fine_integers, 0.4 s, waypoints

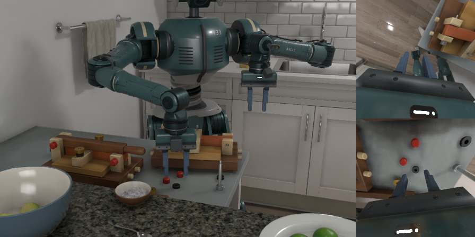R 557 -225 53, 0 0 -100, 22 98 0, 43. L 399 100 168, 1 0 -100, -37 -93 0, 35. Base. Camera 1537 -494 543, -91 26 -31, 27 96 -1
55673,-22459,5270,-3431,-31225,-20,4347,39940,10021,16769,-30813,5907,-68,3499,0,0,0

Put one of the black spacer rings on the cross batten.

55641,-22493,1511,-3444,-31242,-10,4347,39936,10022,16761,-30815,5908,-62,3499,8,12,4
